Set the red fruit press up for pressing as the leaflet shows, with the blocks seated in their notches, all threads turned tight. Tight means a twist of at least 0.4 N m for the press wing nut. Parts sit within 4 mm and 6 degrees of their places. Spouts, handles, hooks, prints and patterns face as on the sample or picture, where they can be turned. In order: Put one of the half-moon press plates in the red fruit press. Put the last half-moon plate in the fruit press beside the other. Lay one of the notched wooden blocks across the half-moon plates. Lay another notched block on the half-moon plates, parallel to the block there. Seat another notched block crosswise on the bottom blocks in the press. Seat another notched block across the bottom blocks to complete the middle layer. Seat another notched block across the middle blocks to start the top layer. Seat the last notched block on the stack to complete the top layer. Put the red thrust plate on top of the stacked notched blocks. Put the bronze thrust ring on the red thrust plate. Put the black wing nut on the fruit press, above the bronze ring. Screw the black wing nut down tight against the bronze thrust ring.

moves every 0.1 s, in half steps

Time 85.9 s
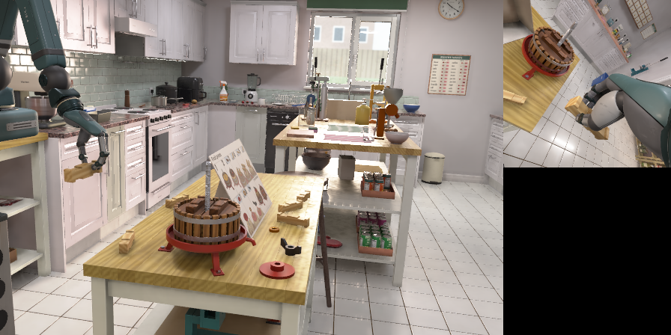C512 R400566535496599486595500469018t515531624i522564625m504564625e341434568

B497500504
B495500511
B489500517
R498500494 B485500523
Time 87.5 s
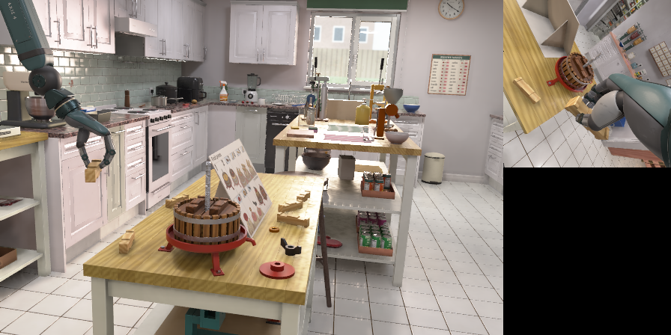C512 R402566538504599485598500521018t515531624i522564625m504564625e335434537

B446496580
B444496581
Rt504528488 B443495585
B443495586
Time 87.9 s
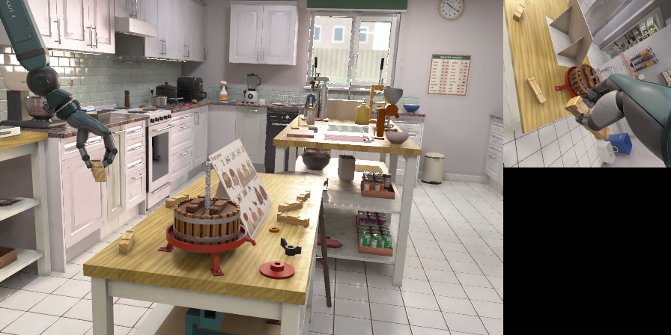C512 R402566539507599487589500545018t515531624i522564625m505564625e338434522

B442495586
Ri498481493 B442495585
R501498502t504529488 B442495586
B442495585
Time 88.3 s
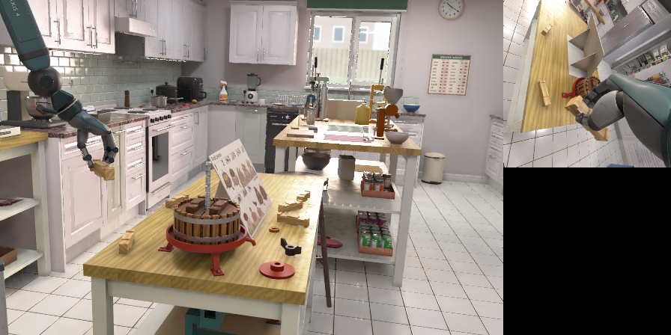C512 R402566540510599489575500566018t515531624i520564625m504564625e345434507

Rm500490496 B442495585
B443495584
B445495582
B447495579
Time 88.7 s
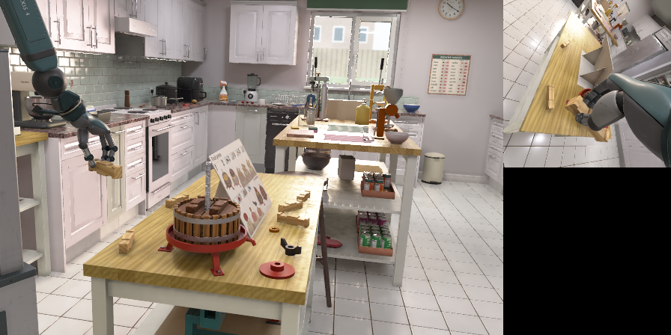C512 R402566541513599492556500583018t515531624i520564625m504564625e355434494

Rt503528489i500481493 B448495576
B449496573
B452496569
R500500500 B455496567
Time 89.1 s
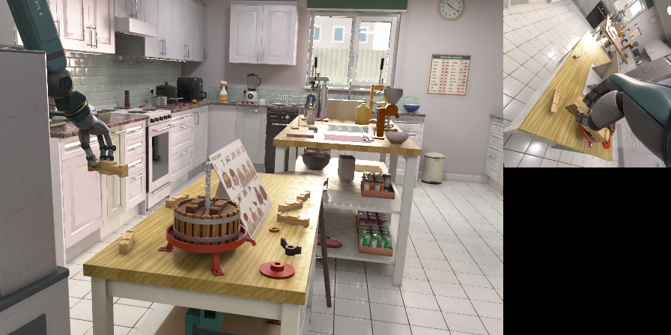C512 R402566542514599495536500593018t515531624i520564625m504564625e366434486

B457496563
B460497556
R502500500 B463497551
Rt503527489i500482493 B467497547
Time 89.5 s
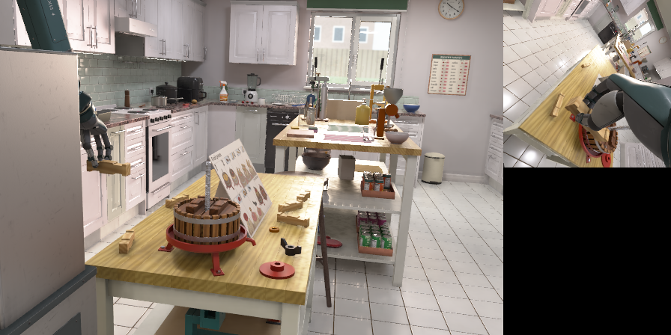C512 R402566543515599497519500598018t515531624i520564625m504564625e377434481

B470498541
B474498533
R500500500 B478498528
B481499523
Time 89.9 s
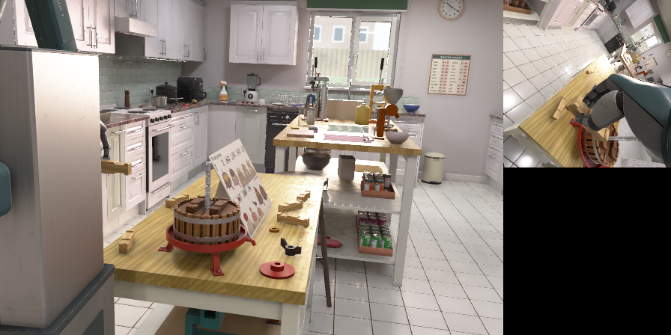C512 R402566543515599499508500600018t515531624i521564625m504564625e384434479

B485499517
R500500500 B489499513
B494499509
B497499504
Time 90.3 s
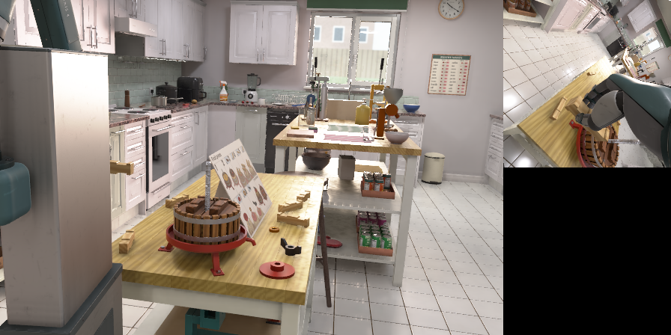C512 R403566543515599500504500600018t515531624i521564625m504564625e388434478

B492499500
B478499495
B462500484
B451501473
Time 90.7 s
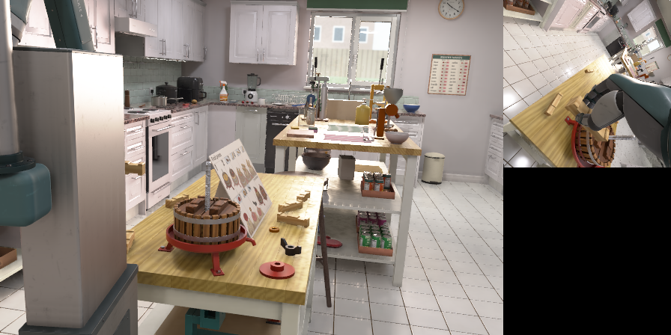C512 R414566543515599499505500600018t515531624i521564625m504564625e397434478

R506500500 B445501470
B446502471
B453502473
R500498500 B465502479
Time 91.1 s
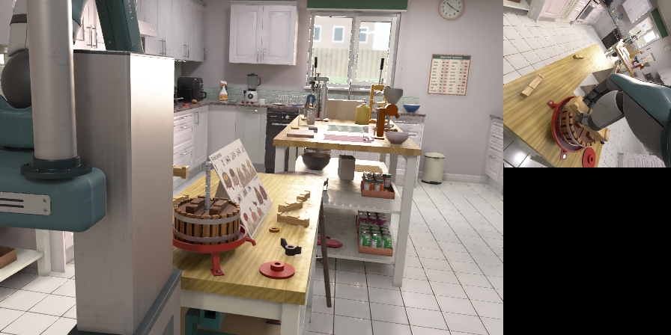C512 R442566541515599499511500599018t515531624i521564625m504564625e421434477

Rt502527489 B481501487
hold
R494500501
hold
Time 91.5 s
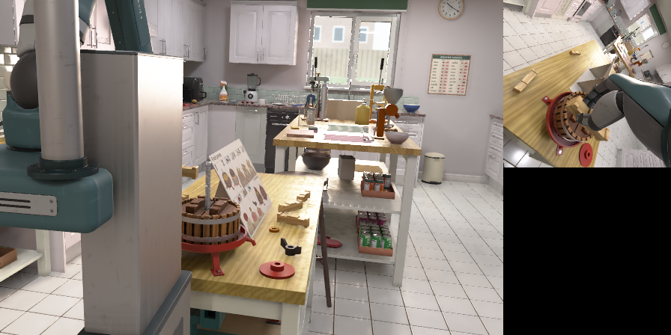C512 R446566540515599498513500599018t515531624i521564625m504564625e426434476

hold
hold
hold
hold
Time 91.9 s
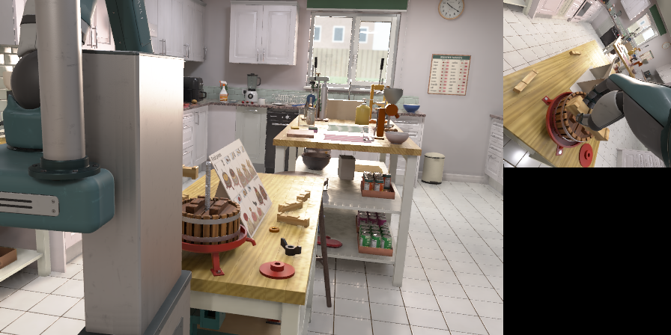C512 R446566540515599498513500599018t515531624i521564625m504564625e426434477

hold
hold
hold
B500500500
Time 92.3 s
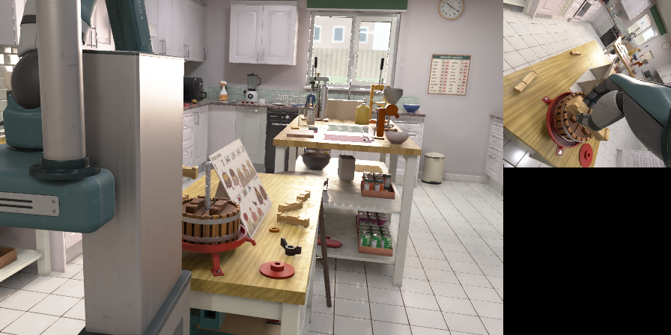C512 R446566540515599498513500599018t515531624i521564625m504564625e426434476

hold
hold
R507506505
R514514511498500498500
R527524520
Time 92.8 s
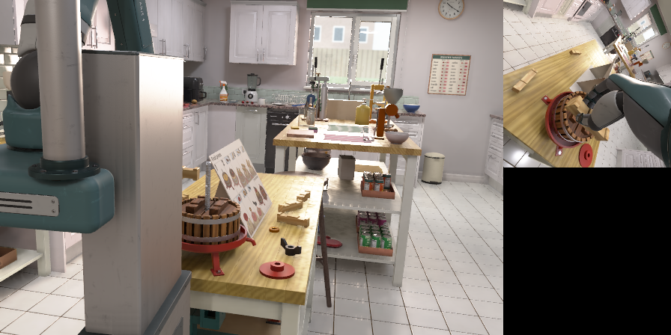C512 R448568541516599498513500599018t515531624i521564625m504564625e427435479

R535532527498502498500
R544540533497502495500
R548548534497500495500
R547550532497500495500
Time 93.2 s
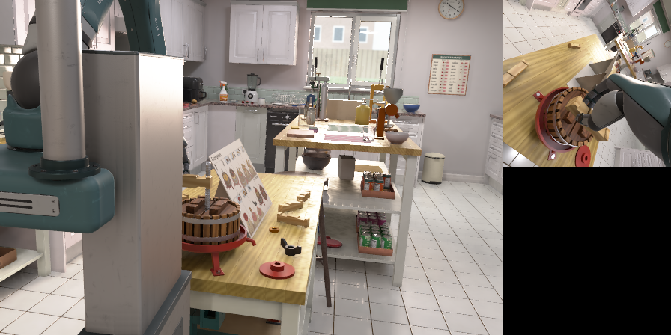C512 R455575547518598496514502599018t515531624i521564625m504564625e434442489

R542546527499502496500
R531536518
R520528510500502498500
R513518505
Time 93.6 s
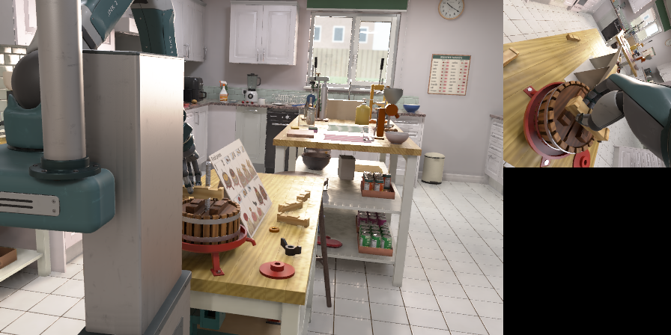C512 R463584552520598494515503599018t515531624i521564625m504564625e439449497

R508512502
hold
hold
hold
hold
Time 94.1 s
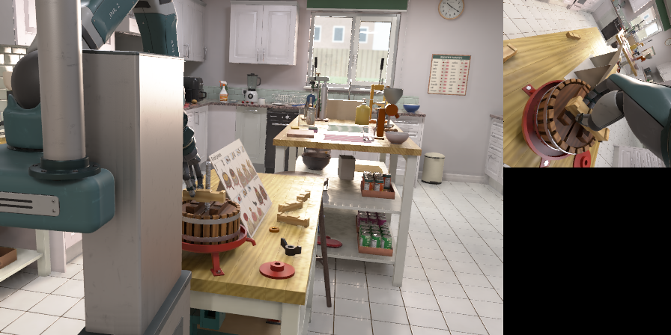C512 R464586552520598494515503599018t515531624i521564625m504564625e440451498

hold
R502502500
R502506500
R502510500
R500512500
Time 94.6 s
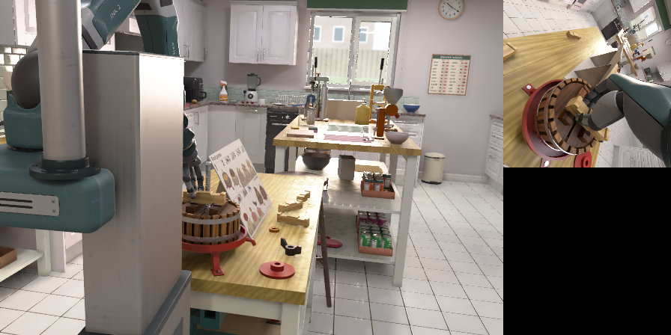C512 R464588553520598494515503599018t515531624i521564625m504564625e440452499

R500512500
R500510498
R500510498
R500512500
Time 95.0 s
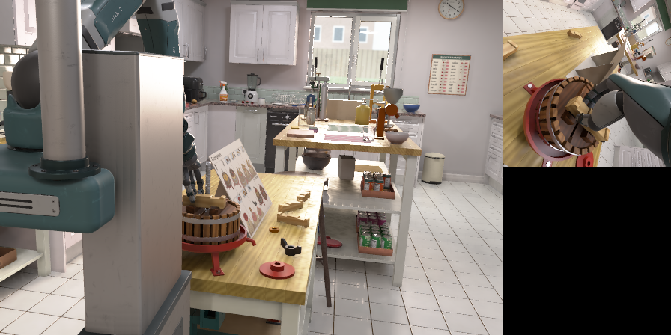C512 R464590552520598494515503599018t515531624i521564625m504564625e441453501

R500512500
R500510500
R500508500
R500500500t501528488i500482493
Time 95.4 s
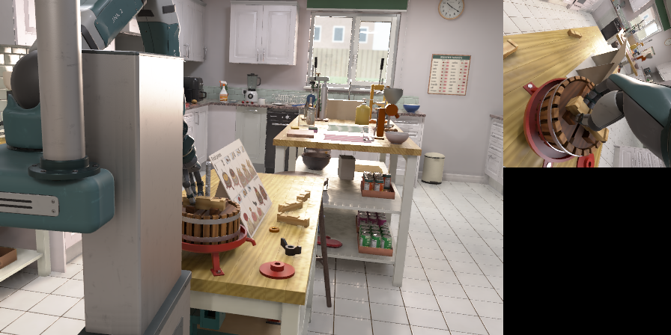C512 R464591552520598495515502599018t515531624i520564624m504564625e442455502

hold
R500500500
hold
hold
hold
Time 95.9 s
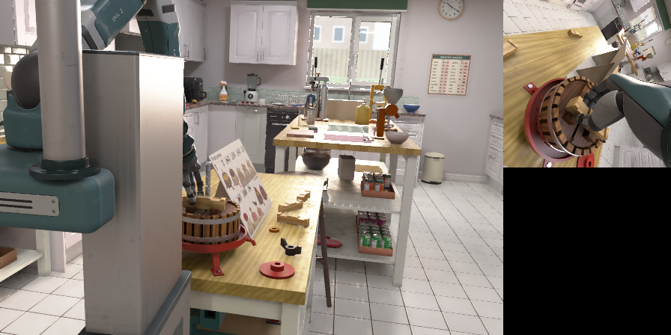C512 R464591552520598494515503599018t514531624i522563624m504564625e441454502

Rt502519494i499488496m500494498
Rt500505499i500497499m500498499
Rt500498500i500502500m500501500
Rt500497500i500504500m500504500
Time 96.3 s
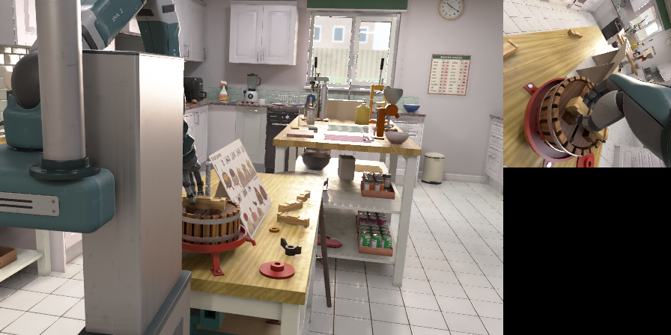C512 R464591552520598494515503599022t514528624i522565624m504565625e441454502

Rt500493500i500507500m500507500
R500500500500502502500t501493500i500508501
Rt501495500i500503501
R500500500500500500500m500501500
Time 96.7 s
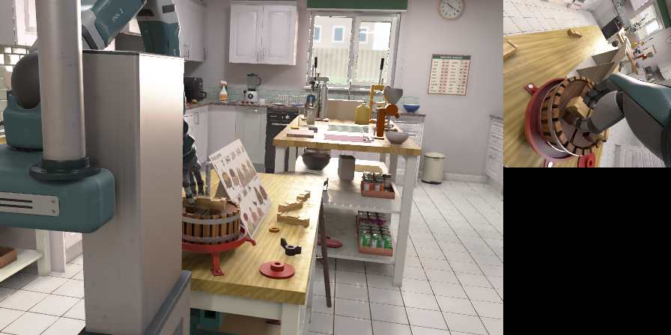C512 R464591552519598494516503599034t515522624i522571625m504572625e442454502

Ri500499500
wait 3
R500498500
R500496500
R496490499
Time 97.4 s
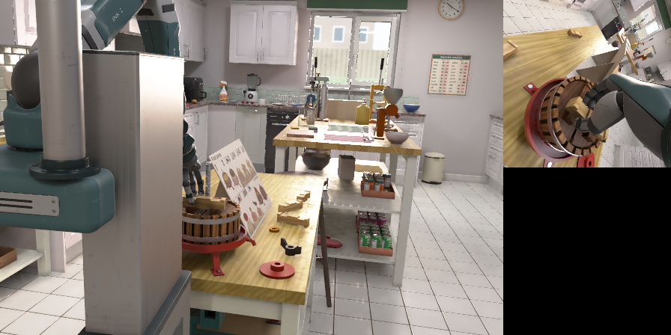C512 R464591552519598494516503599034t515522624i522571625m504572625e441454501

R494480501500498500500
R489470502
R487460504500500502500
R485454505501502504500
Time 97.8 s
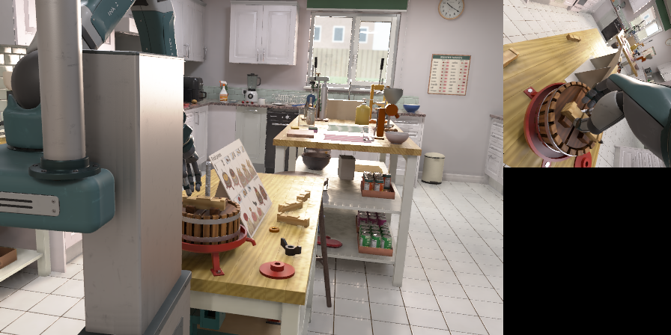C512 R462584553519598494515503599034t515522624i522571625m504572625e439450498

R486452509505508507500
R485456513508514510500
R489462516509518514500
R491468516511524516500
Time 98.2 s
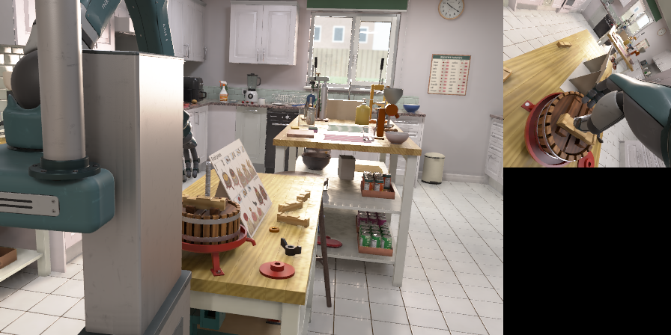C512 R459575556510599499526499597034t515522624i522571625m504572625e435444492

R492472519513526519500
R492474519512528521500
R492474519514528521500
R492474519514528521500
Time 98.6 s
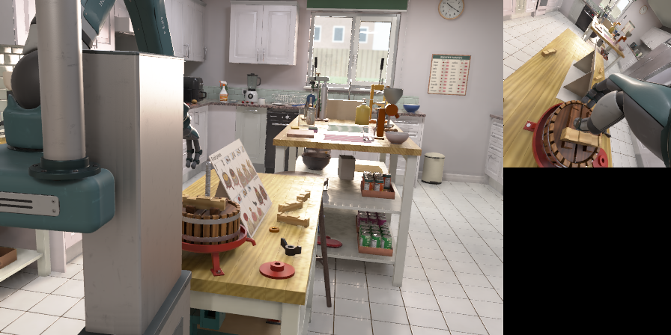C512 R457569560496600508546495589034t515522624i522571625m504572625e433442489

R493476517514528521500
R493476517514528521500
R492476519514528521500
R492476519514526521500
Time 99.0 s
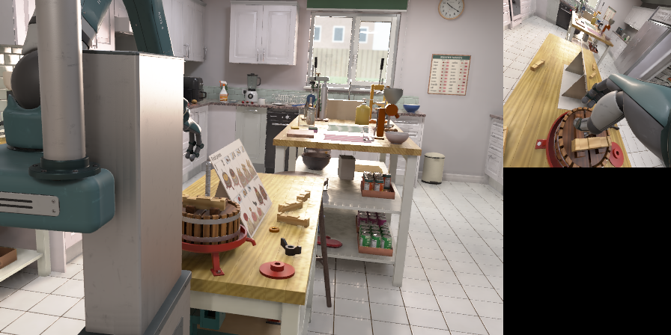C512 R455564564484597519561495579034t515522624i522571625m504572625e432440487

R493476517512526521500
R493478515512524521500
R493482513511520518500
R496486511507516514500
